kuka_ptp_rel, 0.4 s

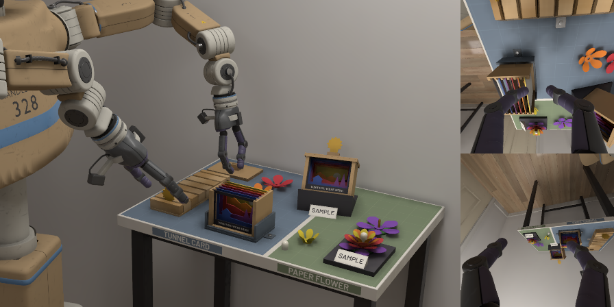R joints 117 45 -112 133 -46 -15 33, 404 -142 266, 45 44 -77, -77 64 -9, 102, tips 0 -60 146, 0 59 147. L joints 106 51 -121 99 -57 2 28, 442 353 136, 20 -10 -97, 33 94 -3, 29, tips 0 23 146, 0 -22 146. Torso joints 609. Base. Camera 784 -1397 807, -19 92 -34, 98 21 3

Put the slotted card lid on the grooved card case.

R: PTP_REL {A1 -0.06, A2 -0.05, A3 -0.01, A4 -0.10, A5 0.03, A6 0.00, A7 -0.05}
R: GRIP(102.4)
L: PTP_REL {A1 0.42, A2 15.28, A3 -1.87, A4 -3.32, A5 3.16, A6 1.21, A7 -18.24}
L: GRIP(29.1)
